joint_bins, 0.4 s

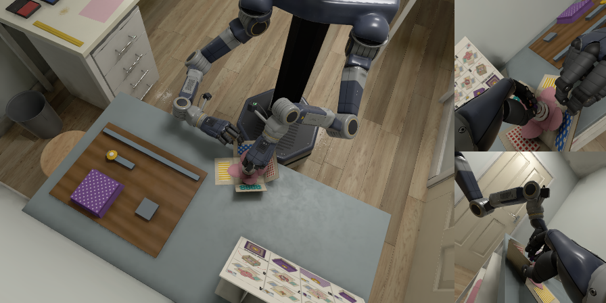R joints 51 54 -61 74 129 -70 -76, 537 -120 61, 17 75 -64, 14 63 77, 28, tips 14 26 124, 24 69 125, 6 69 125, -10 40 66, -22 39 60. L joints 1 67 -47 78 28 -85 35, 601 -43 56, 8 -7 -99, -96 26 -10, 3, tips 15 -39 124, 25 -58 125, 6 -55 125, -10 -43 56, -22 -41 51. Torso joints 395. Base. Camera 1025 12 1020, -41 -14 -90, -34 94 1

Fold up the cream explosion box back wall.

132 138 138 107 133 115 124 75 128 127 128 128 128 128 128 128 128 128 128 128 128 128 128 128 128 128 127 128 128 128 0 128 128 128 128 128 128 128 128 128 128 128 128 128 128 128 129 128 128 128
